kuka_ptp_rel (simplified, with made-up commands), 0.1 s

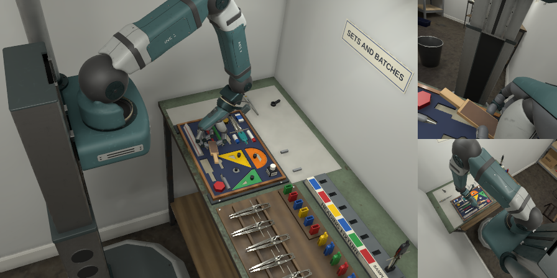R joints -16 63 101 55 -146, 379 61 889, -1 -36 -93, -98 18 -5, 12, tips 18 28 107, 17 64 109, 7 45 63. Torso joints 808. Base. Camera -33 -840 1893, 29 66 -70, 93 -38 3

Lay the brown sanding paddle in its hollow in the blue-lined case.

PTP_REL {A1 0.41, A2 1.74, A3 -0.76, A4 0.69, A5 -3.39}
GRIP(0.0)
